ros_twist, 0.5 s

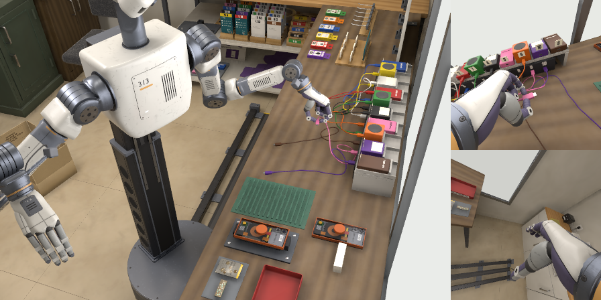R 359 -479 372, 0 0 -100, 100 0 0, 96, tips 15 -12 123, 21 106 124, 4 106 125, -13 107 122, -28 104 102. L 328 534 121, 22 -27 -94, -79 -61 -1, 3, tips 17 -34 106, 18 -58 108, 7 -45 63, -11 -43 56, -22 -42 51. Base. Camera 1174 -596 1237, -59 47 -66, 67 74 -6

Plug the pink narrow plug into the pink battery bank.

right_twist: {linear: {x: 0.000, y: 0.000, z: 0.000}, angular: {x: 0.00, y: 0.00, z: 0.00}}
right_gripper: {position: 0.096}
right_thumb: {thumb_x: 0.000, thumb_y: 0.000, thumb_z: 0.000}
right_index: {index_x: 0.000, index_y: 0.000, index_z: 0.000}
right_middle: {middle_x: 0.000, middle_y: 0.000, middle_z: 0.000}
right_ring: {ring_x: 0.000, ring_y: 0.000, ring_z: 0.000}
right_little: {little_x: 0.000, little_y: 0.000, little_z: 0.000}
left_twist: {linear: {x: 0.057, y: 0.128, z: -0.011}, angular: {x: 0.00, y: 0.00, z: 1.55}}
left_gripper: {position: 0.000}
left_thumb: {thumb_x: 0.000, thumb_y: 0.000, thumb_z: 0.000}
left_index: {index_x: 0.000, index_y: 0.000, index_z: 0.000}
left_middle: {middle_x: 0.000, middle_y: 0.000, middle_z: 0.000}
left_ring: {ring_x: 0.000, ring_y: -0.002, ring_z: -0.002}
left_little: {little_x: 0.000, little_y: 0.000, little_z: 0.000}
cmd_vel: {linear: {x: 0.000, y: 0.000}, angular: {z: 0.000}}
